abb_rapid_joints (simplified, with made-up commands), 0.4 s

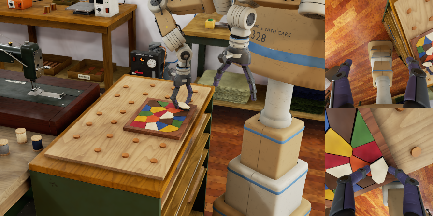R joints 60 74 -105 135 -61 -36 -34, 158 -372 47, 0 0 -100, -100 7 0, 40, tips 0 -28 146, 0 28 146. L joints 115 -7 -96 84 -84 25 -89, 346 18 304, 0 0 -100, 0 -100 0, 126, tips 0 75 146, 0 -74 147. Torso joints 632. Base. Camera 1379 710 853, -64 -63 -45, -71 71 1
T_ROB_R: MoveAbsJ [59.7,73.9,-104.9,134.8,-61.2,-36.1,-33.6], v10, fine, tool0;
T_ROB_R: g_MoveTo 39.7;
T_ROB_R: Set_thumb [0.0,-27.9,146.0];
T_ROB_R: Set_index [0.0,28.4,146.4];
T_ROB_L: MoveAbsJ [114.9,-6.7,-96.0,84.5,-83.5,25.3,-88.7], v10, fine, tool0;
T_ROB_L: g_MoveTo 126.1;
T_ROB_L: Set_thumb [0.0,74.6,146.0];
T_ROB_L: Set_index [0.0,-74.1,146.5];
Set_torso [632.1];
Set_base [0.0,0.0,0.0];

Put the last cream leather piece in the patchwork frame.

T_ROB_R: g_MoveTo 45.6;
T_ROB_R: Set_thumb [0.0,-30.4,146.0];
T_ROB_R: Set_index [0.0,31.0,146.4];
